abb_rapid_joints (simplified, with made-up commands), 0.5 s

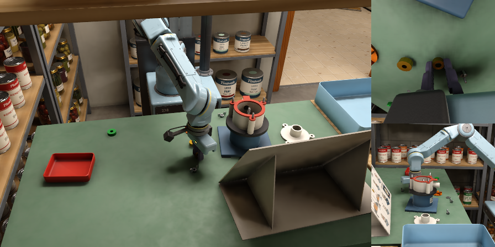R joints 24 46 40 86 -53 70 -104, 634 0 15, 0 -1 -100, 94 34 0, 19. Torso joints 422. Base. Camera 1390 -173 721, -78 14 -61, 17 98 1
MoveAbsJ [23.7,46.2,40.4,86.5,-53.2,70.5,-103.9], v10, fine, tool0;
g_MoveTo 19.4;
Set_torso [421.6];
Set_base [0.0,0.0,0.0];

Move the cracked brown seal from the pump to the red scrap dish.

MoveAbsJ [23.8,45.7,40.6,86.6,-53.0,70.8,-104.1], v10, fine, tool0;
g_MoveTo 34.6;
Set_base [-0.1,-0.1,0.0];
